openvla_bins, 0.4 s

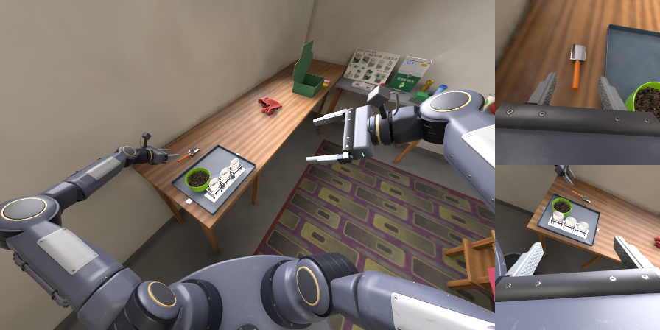R 181 -66 437, -70 6 71, 28 -89 35, 110. L -390 -58 843, 38 -11 92, 87 38 -31, 64. Base. Camera 719, 2 -65 -76

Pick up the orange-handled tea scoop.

128 128 128 128 128 128 255 141 142 182 128 130 132 73 128 128 128
